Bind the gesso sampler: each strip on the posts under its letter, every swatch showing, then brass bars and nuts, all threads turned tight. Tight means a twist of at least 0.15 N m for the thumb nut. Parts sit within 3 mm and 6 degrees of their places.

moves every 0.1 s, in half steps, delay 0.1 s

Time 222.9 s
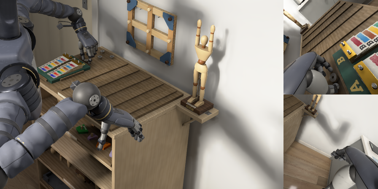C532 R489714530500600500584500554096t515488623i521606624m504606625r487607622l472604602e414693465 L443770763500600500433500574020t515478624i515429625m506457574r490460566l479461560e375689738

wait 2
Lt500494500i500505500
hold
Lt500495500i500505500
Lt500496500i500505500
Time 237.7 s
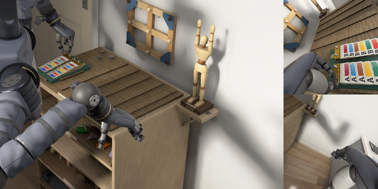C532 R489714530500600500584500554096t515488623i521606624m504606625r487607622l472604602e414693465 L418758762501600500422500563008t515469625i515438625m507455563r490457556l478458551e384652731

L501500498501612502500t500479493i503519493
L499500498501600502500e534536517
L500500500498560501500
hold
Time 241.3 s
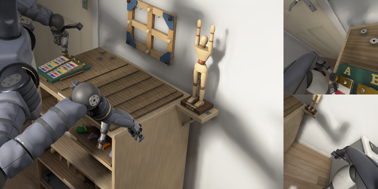C532 R489714530500600500584500554096t515488623i521606624m504606625r487607622l472604602e414693465 L418758762500600501500501400015t515474624i515433626m506457574r490460566l479461559e346674725

L500500500t500494501i500506500
L500500500500500500500t500491501
L500500500500502500500t500495500i500506500
L500500500500502500500i500504499
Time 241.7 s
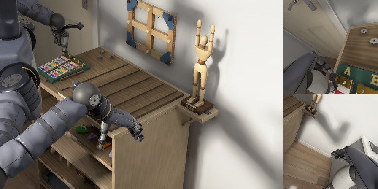C532 R489714529500600500584500554096t515488623i521606624m504606625r487607622l472604602e414693465 L418758761500600500500500400009t515470625i515437626m506457574r490460566l479461559e346674726

L501502502500502500500t501490496i502512496m500500498r500500498l500500499
Lt502482494i503518493m500500497r500500497l501500497
L500500500500522500500t502480493i503519493m500500497r500500497
L500500500500566500500t502479493i503519493m500500497r500500497l501499497
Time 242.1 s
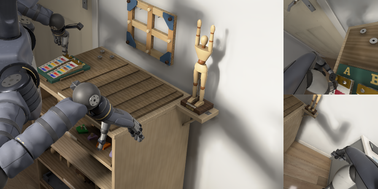C532 R489714530500600500584500554096t515488623i521606624m504606625r487607622l472604602e414693465 L418759762500600500497500400007t515470624i515439625m507456572r490460564l479461557e345673725

L500500500500592500500m500500497r500500497
L500500500500588500500m500500497r500500497l500500498
L500500500500580500500m500500497r500500497l500500498
L500500500499566498500e531440499
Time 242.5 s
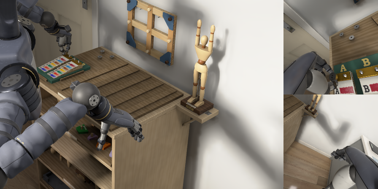C532 R489714530500600500584500554096t515488623i521606624m504606625r487607622l472604602e414693465 L418759762499600500434500425007t516469624i515439625m507456568r490460560l479460554e342662720

L500500500499546498500m500500497r500499497l500499498
L500498500500532500500
L500498500500526500500m500500497l500499498
L501500502499524498500
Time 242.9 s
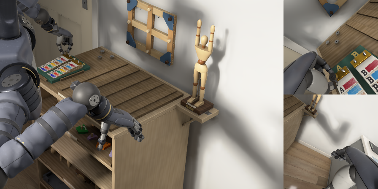C532 R489714530500600500584500554096t515488623i521606624m504606625r487607622l472604602e414693465 L418758762499600500417500445007t516469624i515439625m507456565r490459557l478459552e355650722

L500500500499526498500m500499498r500499499l500499499
L500500500500526500500
L500500500500526500500
L502498499500536500500t500480493r499498499
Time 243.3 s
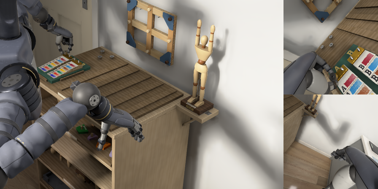C532 R489714530500600500584500554096t515488623i521606624m504606625r487607622l472604602e414693465 L418759762500600500408500462008t516469624i515439625m507455563r490458556l478458551e368643724

L502498501500568500500
L502500499500598500500
L502500499500610500500
L501500498498610501500
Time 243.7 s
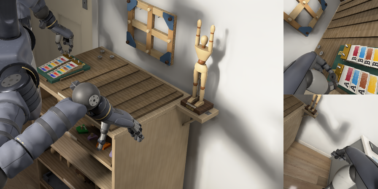C532 R489714530500600500584500554096t515488623i521606624m504606625r487607622l472604602e414693465 L418759762500600501402500518008t516470624i515439625m507455563r490457556l478458551e381647729

L499500498498610501500
L499500498500610500500
L499500498500610500500
L500500500500596500500e534534515
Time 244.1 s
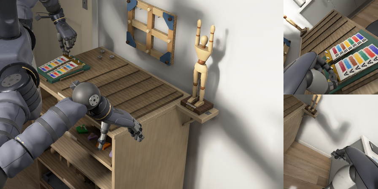C532 R489714530500600500584500554096t515488623i521606624m504606625r487607622l472604602e414693465 L418759761500600500447500585008t515469624i515439625m507455563r490457556l478458551e387657734

L500500500500554500500
hold
L500498500500502500500
hold
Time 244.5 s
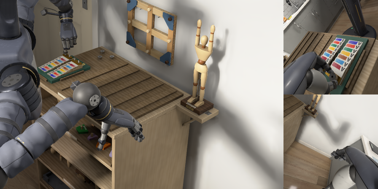C532 R489714530500600500584500554096t515488623i521606624m504606625r487607622l472604602e414693465 L418759761500600500479500598007t515469624i515439625m507455563r490457556l478458551e390659735

L500500500
Lt500487496i502513495
L500500500500498500500t500497499i500503499
L500500500500484500500t500501500i500499500
